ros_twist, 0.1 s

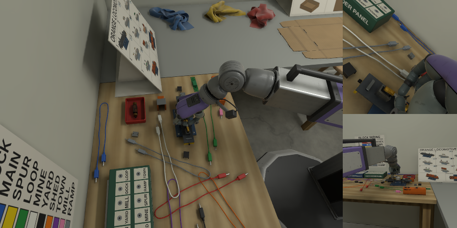R 702 -204 49, 0 0 -100, 100 0 0, 0, tips 18 39 103, 20 54 102, 7 32 73, -8 29 66, -17 31 58. Base. Camera 804 128 625, -8 -55 -83, -99 14 0

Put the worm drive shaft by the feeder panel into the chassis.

twist: {linear: {x: -0.001, y: 0.000, z: -0.026}, angular: {x: 0.00, y: 0.00, z: 0.00}}
gripper: {position: 0.000}
thumb: {thumb_x: 0.000, thumb_y: 0.000, thumb_z: 0.000}
index: {index_x: 0.000, index_y: 0.000, index_z: 0.000}
middle: {middle_x: 0.000, middle_y: 0.000, middle_z: 0.000}
ring: {ring_x: 0.000, ring_y: 0.000, ring_z: 0.000}
little: {little_x: 0.000, little_y: 0.000, little_z: 0.000}
cmd_vel: {linear: {x: 0.000, y: 0.000}, angular: {z: 0.00}}
